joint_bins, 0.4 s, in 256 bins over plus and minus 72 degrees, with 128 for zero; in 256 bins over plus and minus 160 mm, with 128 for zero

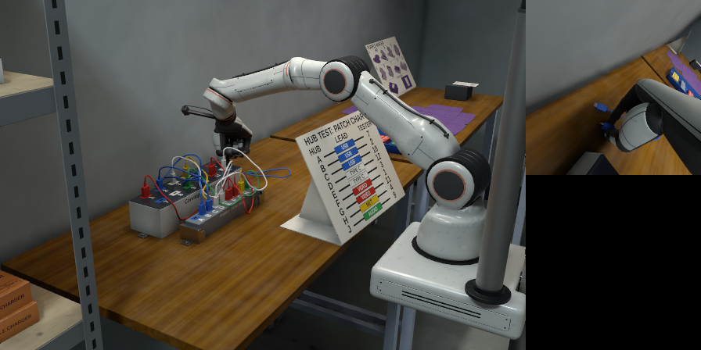R joints 5 52 57 -52 72 59, 817 -158 913, -4 10 -99, 33 -94 -10, 0, tips 19 48 176, 24 74 175, 9 63 91, -14 58 81, -31 59 73. Torso joints 506. Base. Camera -199 1270 1560, 49 -80 -36, -85 -52 1

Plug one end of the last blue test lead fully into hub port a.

129 107 152 126 103 135 0 127 130 128 128 126 127 128 128 128 128 129 127 128 128 128 128 128 128 128
